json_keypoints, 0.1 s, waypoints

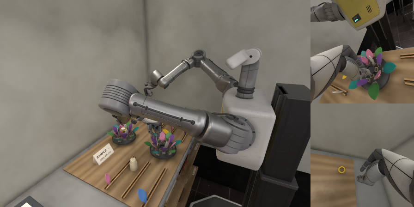R 696 -260 202, 0 -1 -100, 86 -50 0, 7, tips 16 34 135, 16 67 136, 7 48 80, -11 44 71. L 462 59 117, -9 -6 -99, 81 57 -11, 0, tips 17 -41 134, 18 -56 136, 7 -48 70, -11 -46 62. Base. Camera 101 726 641, 44 -81 -38, -88 -47 -3
{"right": {"points": [695.9, -259.4, 322.3, 683.7, -253.3, 202.3, 707.5, -267.1, 202.3], "thumb": [15.8, 33.9, 134.7], "index": [16.4, 67.5, 135.7], "middle": [6.9, 47.6, 79.8], "ring": [-10.6, 43.7, 71.1]}, "left": {"points": [473.4, 65.3, 236.2, 470.1, 64.3, 115.9, 453.8, 52.9, 118.0], "thumb": [16.9, -40.6, 133.9], "index": [17.8, -56.5, 135.6], "middle": [6.5, -48.2, 70.1], "ring": [-10.6, -46.1, 62.1]}, "base": [0.0, 0.0, 0.000]}

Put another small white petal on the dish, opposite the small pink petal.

{"right": {"points": [695.9, -259.5, 322.3, 684.1, -253.6, 202.3, 707.1, -266.9, 202.3], "thumb": [15.9, 33.7, 134.7], "index": [17.0, 67.3, 135.7], "middle": [6.8, 47.5, 79.2], "ring": [-10.6, 43.7, 71.2]}, "left": {"points": [473.2, 64.6, 235.1, 470.7, 63.2, 114.7, 454.0, 51.6, 116.9], "thumb": [16.9, -47.5, 131.9], "index": [18.5, -49.0, 133.0], "middle": [6.5, -48.2, 70.0], "ring": [-10.6, -45.7, 62.1]}, "base": [0.5, 0.0, 0.000]}
